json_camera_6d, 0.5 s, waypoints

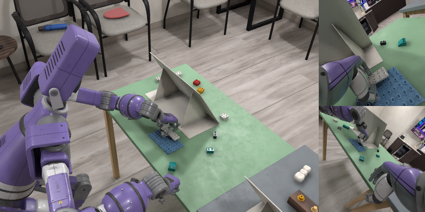R 27 339 1268, 1 76 65, 53 -55 65, 36, tips 15 21 124, 24 73 126, 6 72 125, -10 40 66. L 54 135 1638, 5 79 62, -80 40 -44, 16, tips 17 -25 107, 17 -67 108, 6 -45 63, -10 -43 55. Base. Camera 1913, -1 -76 -65
{"right": {"position": [0.027, 0.339, 1.268], "rotation": [-0.851, -0.336, 0.405, 0.526, -0.553, 0.647], "gripper": 0.036, "thumb": [0.015, 0.021, 0.124], "index": [0.024, 0.073, 0.126], "middle": [0.006, 0.072, 0.125], "ring": [-0.010, 0.040, 0.066]}, "left": {"position": [0.054, 0.135, 1.638], "rotation": [0.592, 0.475, -0.651, -0.805, 0.396, -0.442], "gripper": 0.016, "thumb": [0.017, -0.025, 0.107], "index": [0.017, -0.067, 0.108], "middle": [0.006, -0.045, 0.063], "ring": [-0.010, -0.043, 0.055]}, "base": [0.000, 0.000, 0.000]}

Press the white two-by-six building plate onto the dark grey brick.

{"right": {"position": [0.027, 0.339, 1.268], "rotation": [-0.851, -0.336, 0.404, 0.526, -0.552, 0.647], "gripper": 0.036, "thumb": [0.015, 0.020, 0.124], "index": [0.024, 0.073, 0.126], "middle": [0.006, 0.073, 0.125], "ring": [-0.010, 0.041, 0.065]}, "left": {"position": [0.054, 0.136, 1.640], "rotation": [0.592, 0.479, -0.649, -0.805, 0.393, -0.444], "gripper": 0.018, "thumb": [0.017, -0.023, 0.107], "index": [0.017, -0.068, 0.108], "middle": [0.006, -0.044, 0.063], "ring": [-0.010, -0.043, 0.056]}, "base": [0.000, 0.000, 0.000]}
